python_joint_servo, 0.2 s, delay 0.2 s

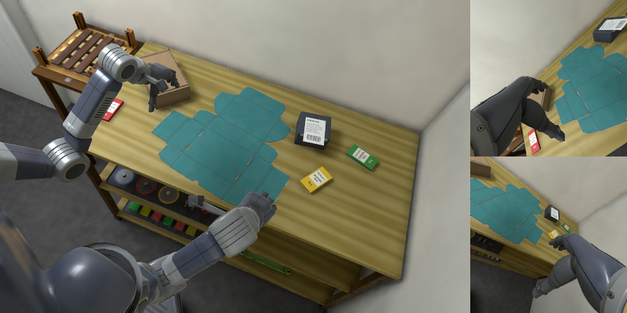R joints 0 21 32 128 9 -115 -27, 386 -298 272, 0 0 -100, 100 0 0, 96, tips 15 -12 123, 21 106 124, 4 106 125, -13 107 122, -28 104 102. L joints -9 45 -6 87 -4 -95 12, 587 107 285, 0 0 -100, -100 0 0, 96, tips 15 12 123, 21 -106 124, 4 -106 125, -13 -107 122, -28 -104 102. Torso joints 706. Base. Camera 83 -387 1053, 48 22 -85, 51 -86 7
right.servo_j([-0.006, 0.371, 0.552, 2.240, 0.155, -1.999, -0.464])
right.gripper.move(0.096)
right.move_thumb(0.015, -0.012, 0.123)
right.move_index(0.021, 0.106, 0.124)
right.move_middle(0.004, 0.106, 0.125)
right.move_ring(-0.013, 0.107, 0.122)
right.move_little(-0.028, 0.104, 0.102)
left.servo_j([-0.151, 0.777, -0.103, 1.515, -0.077, -1.661, 0.215])
left.gripper.move(0.096)
left.move_thumb(0.015, 0.012, 0.123)
left.move_index(0.021, -0.106, 0.124)
left.move_middle(0.004, -0.106, 0.125)
left.move_ring(-0.013, -0.107, 0.122)
left.move_little(-0.028, -0.104, 0.102)
torso.move(0.706)
base.move(0.000, 0.000, 0.000)

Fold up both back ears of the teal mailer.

right.servo_j([-0.005, 0.368, 0.555, 2.251, 0.159, -2.007, -0.464])
left.servo_j([-0.150, 0.773, -0.103, 1.530, -0.077, -1.669, 0.215])
base.move(0.079, -0.027, 0.068)
